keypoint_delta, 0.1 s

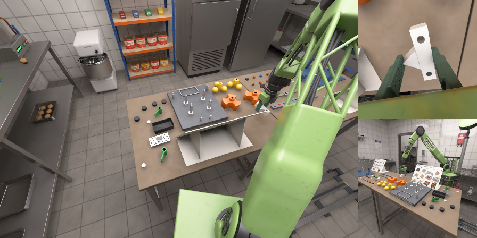R 533 694 667, 0 100 0, 91 0 42, 51. Base. Camera 772, 0 77 64, 100 0 0

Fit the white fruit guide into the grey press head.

R464465496504499513494499486 B500500500
